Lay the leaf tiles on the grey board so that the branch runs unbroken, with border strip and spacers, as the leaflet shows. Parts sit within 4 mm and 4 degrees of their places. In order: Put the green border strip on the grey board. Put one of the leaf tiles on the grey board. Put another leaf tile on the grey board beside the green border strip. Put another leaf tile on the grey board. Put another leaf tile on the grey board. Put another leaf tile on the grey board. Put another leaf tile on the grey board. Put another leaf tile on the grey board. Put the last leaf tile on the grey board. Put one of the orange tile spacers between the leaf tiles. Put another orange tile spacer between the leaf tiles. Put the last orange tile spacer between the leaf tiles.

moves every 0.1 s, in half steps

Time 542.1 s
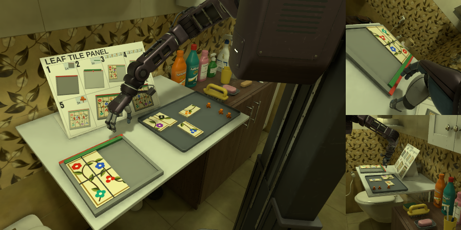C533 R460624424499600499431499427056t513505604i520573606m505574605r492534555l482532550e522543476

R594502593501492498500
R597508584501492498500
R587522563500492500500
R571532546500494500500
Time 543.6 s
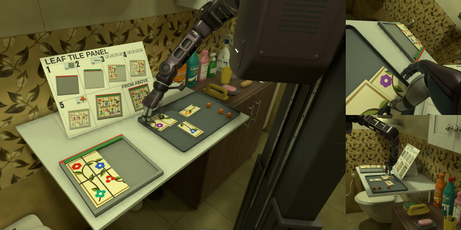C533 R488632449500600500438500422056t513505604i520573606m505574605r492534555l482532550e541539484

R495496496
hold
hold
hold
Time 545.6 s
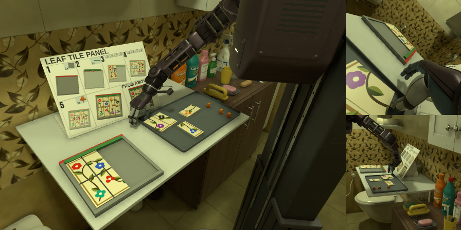C533 R474635447491599489439486422056t512505604i520573606m505574605r492534555l482532550e538549477

R518498483
R521500481t501500500
R523500480
R524498478
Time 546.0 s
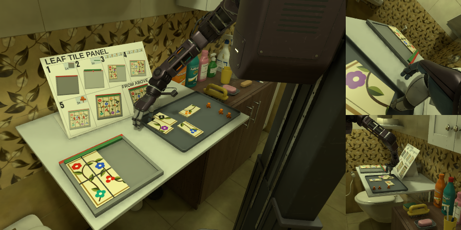C533 R479635444491599489439486422056t512505604i520573606m505574605r492534555l482532550e540548478

R524498478
R524500478
R523500480t501500500
R523500480
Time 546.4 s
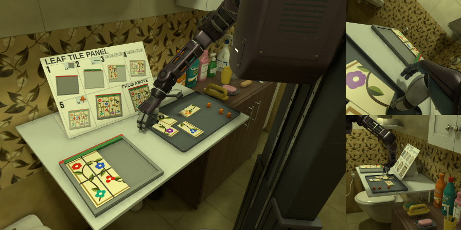C533 R484635440491599489439486422056t512505604i520573606m505574605r492534555l482532550e543547479

R518498483t502499500
R516498484
R512500489
R507500492
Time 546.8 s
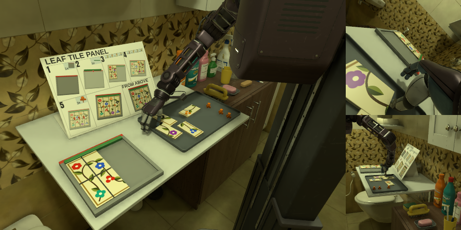C533 R487635437491599489439486422056t513505604i520573606m505574605r492534555l482532550e544547480

hold
hold
R498494499
R498488499t500501500
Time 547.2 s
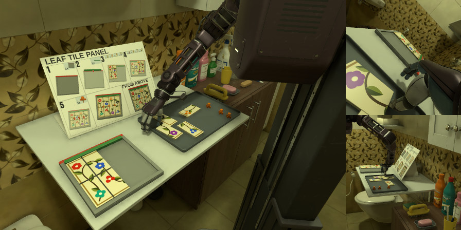C533 R487635437491599489439486422056t514504604i520573606m505574605r492534555l482532550e544546480

R507484498503500497500
R518486495504498495500t499500500
R523492493506498494500t499500500
R523498493508498494500
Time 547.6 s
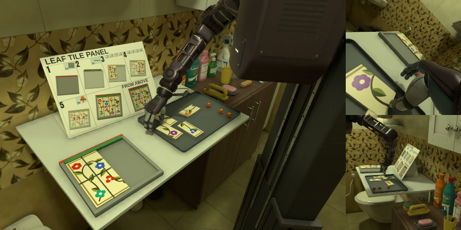C533 R491633437494600492439490421056t513505604i520573606m505574605r492534555l482532550e543542482

R520498492508498494500
R520500492508498494500
R521500486506498494500
R522500484506498494500
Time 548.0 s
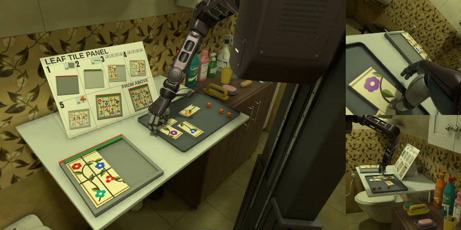C533 R495633435498600497440497420056t513505604i520573606m505574605r492534555l482532550e536536484

R532498493508498494500
R551498497506496496500e476474503
R565500493503494497500e504488506
R553500492
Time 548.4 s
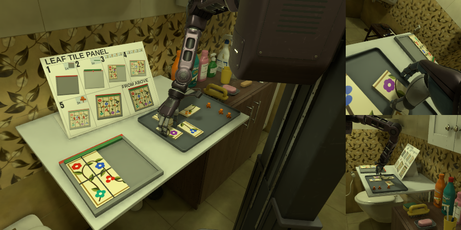C533 R506633435500600501442501419056t513505604i520573606m505574605r492534555l482532550e529531484

R534500492
hold
hold
hold
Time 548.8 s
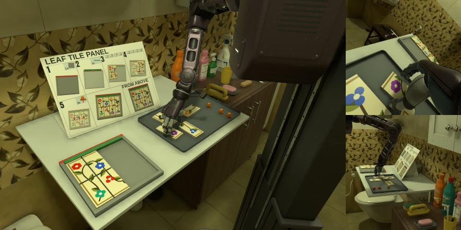C533 R508633434500600501442501419056t513505604i520573606m505574605r492534555l482532550e530531484

hold
R502506494498504499500
R501512492497510501500e513518498
R500514494e513518498
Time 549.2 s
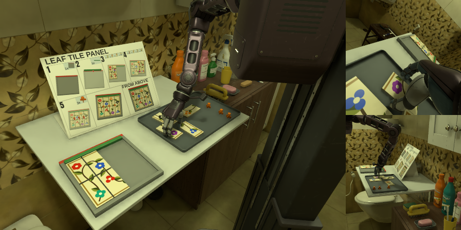C533 R508635433500600499439500421056t513505604i520573606m505574605r492534555l482532550e531533484

R499512497e509514497
R501508498e507508498
Re506504500
R502500501
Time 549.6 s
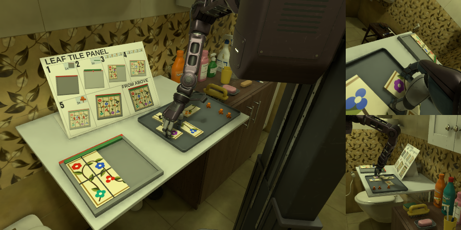C533 R508636434500600499439500421056t513505604i520573606m505574605r492534555l482532550e532535484

hold
R502500501
hold
R501502498
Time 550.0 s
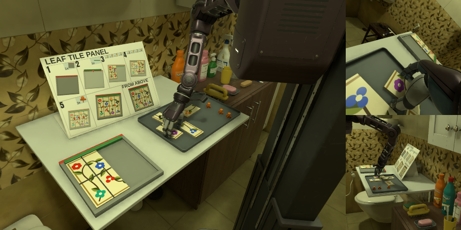C533 R509636434500600500439500421056t513506604i520574606m505574605r492534555l482532550e533535484

R499502496m500499500
R499504496i499499500
hold
R499502496
hold
